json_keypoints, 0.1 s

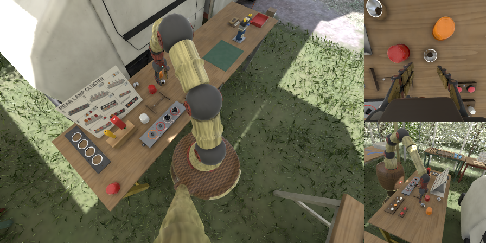R 674 -146 86, -1 0 -100, 23 -97 0, 68. Base. Camera 26 154 895, 31 -24 -92, -60 -80 0
{"arm": {"points": [675.4, -146.4, 206.4, 663.9, -103.6, 86.6, 684.2, -188.8, 86.2]}, "base": [0.0, 0.0, 0.000]}

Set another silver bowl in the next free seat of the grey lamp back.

{"arm": {"points": [705.8, -162.8, 197.6, 695.4, -120.7, 77.4, 715.6, -205.9, 77.7]}, "base": [0.0, -0.1, 0.000]}
